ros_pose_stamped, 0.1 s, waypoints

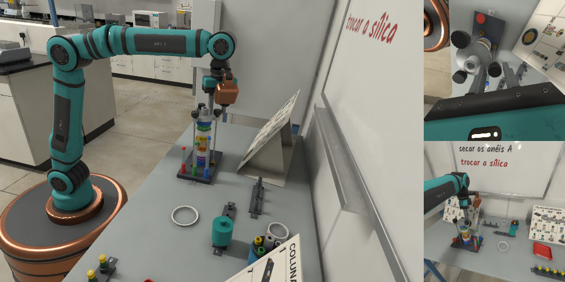R 746 -3 250, 0 0 -100, 91 41 0, 36. Camera 855 -831 588, -12 87 -49, 98 18 7
pose: {position: {x: 0.7459, y: -0.0034, z: 0.2500}, orientation: {x: -0.544, y: -0.839, z: -0.001, w: 0.002}}
gripper: {position: 0.0362}

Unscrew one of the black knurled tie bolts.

pose: {position: {x: 0.7457, y: -0.0031, z: 0.2506}, orientation: {x: -0.819, y: -0.573, z: 0.000, w: 0.001}}
